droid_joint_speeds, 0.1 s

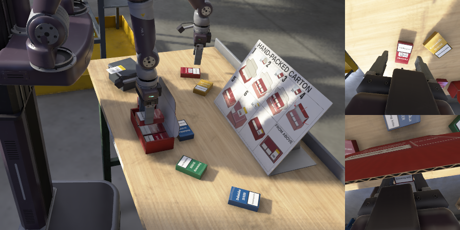R joints -5 14 61 96 -1 8 -10, 337 -163 92, 1 0 -100, 27 -96 0, 54. L joints 7 65 9 65 0 42 -12, 567 255 88, -1 0 -100, -9 -100 0, 76. Torso joints 853. Base. Camera 296 -1155 858, 10 79 -61, 99 -8 7

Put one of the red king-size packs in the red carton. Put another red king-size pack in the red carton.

[0.41, 0.16, -0.06, -0.16, 0.04, 0.06, -0.44, 0.46, -0.06, 0.58, -0.01, -0.43, 0.00, -0.12, -0.02, 0.19, -0.002, 0.000, 0.000, 0.00]
